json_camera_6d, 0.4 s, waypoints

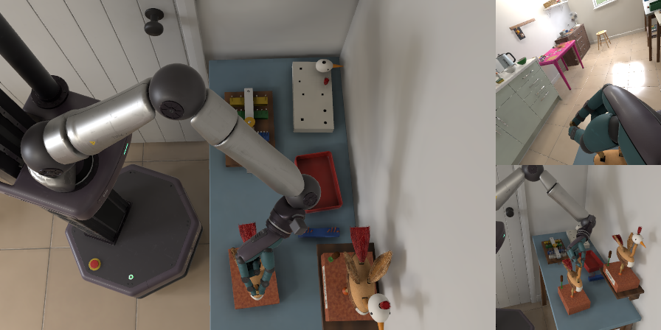R 20 271 1044, 7 97 23, -100 9 -5, 0, tips 16 39 123, 17 53 125, 7 45 62, -10 42 56, -22 42 51. Base. Camera 2178, 0 -31 -95
{"arm": {"position": [0.020, 0.271, 1.044], "rotation": [0.068, 0.223, -0.973, -0.995, 0.086, -0.050], "gripper": 0.000, "thumb": [0.016, 0.039, 0.123], "index": [0.017, 0.053, 0.125], "middle": [0.007, 0.045, 0.062], "ring": [-0.010, 0.042, 0.056], "little": [-0.022, 0.042, 0.051]}, "base": [0.000, 0.000, 0.000]}

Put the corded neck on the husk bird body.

{"arm": {"position": [0.022, 0.277, 1.053], "rotation": [0.079, 0.242, -0.967, -0.995, 0.072, -0.063], "gripper": 0.001, "thumb": [0.020, 0.069, 0.108], "index": [0.023, 0.022, 0.107], "middle": [0.007, 0.045, 0.062], "ring": [-0.010, 0.043, 0.056], "little": [-0.022, 0.042, 0.051]}, "base": [0.000, 0.000, 0.000]}
